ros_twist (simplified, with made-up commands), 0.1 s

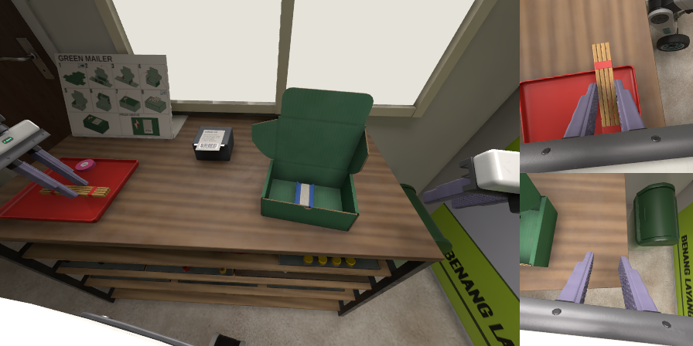R 461 -280 152, 45 1 -89, 3 -100 0, 40. L 351 556 79, 8 -39 -92, -98 -18 -1, 26. Base. Camera 149 19 460, 69 17 -71, 24 -97 0

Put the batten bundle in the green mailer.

right_twist: {linear: {x: 0.000, y: 0.000, z: 0.000}, angular: {x: 0.00, y: 0.00, z: 0.00}}
right_gripper: {position: 0.040}
left_twist: {linear: {x: 0.106, y: -0.281, z: 0.044}, angular: {x: 0.02, y: -0.02, z: -0.07}}
left_gripper: {position: 0.001}
cmd_vel: {linear: {x: 0.000, y: 0.000}, angular: {z: 0.00}}
